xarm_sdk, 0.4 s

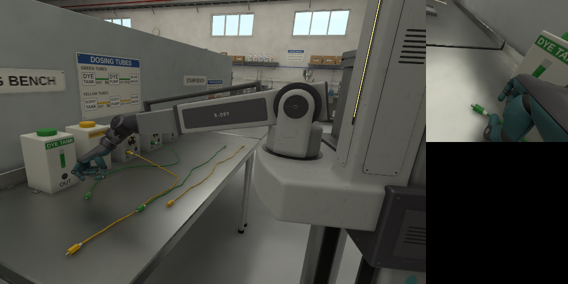R 711 -79 50, -9 25 -97, 94 34 0, 12, tips 17 26 104, 18 70 105, 6 36 87, -9 31 78, -18 32 70. Base. Camera 212 652 443, 9 -96 -27, -99 -11 6
arm.set_servo_cartesian([710.7, -78.7, 49.7, 179.7, -15.1, 110.1])
arm.set_gripper_position(111)
arm.move_thumb(17.2, 25.9, 104.3)
arm.move_index(17.7, 69.7, 105.3)
arm.move_middle(6.3, 36.4, 86.7)
arm.move_ring(-8.6, 31.3, 78.2)
arm.move_little(-18.2, 31.9, 70.2)
base.move(0.0, 0.0, 0.0)

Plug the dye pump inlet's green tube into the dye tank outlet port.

arm.set_servo_cartesian([706.4, -56.4, 22.4, 179.7, -15.0, 109.0])
arm.set_gripper_position(113)
arm.move_thumb(17.1, 25.8, 104.3)
arm.move_index(17.5, 69.5, 105.6)
arm.move_middle(6.3, 36.4, 86.8)
arm.move_ring(-8.6, 31.2, 77.5)
arm.move_little(-17.6, 32.3, 69.7)
base.move(0.1, 0.1, 0.0)
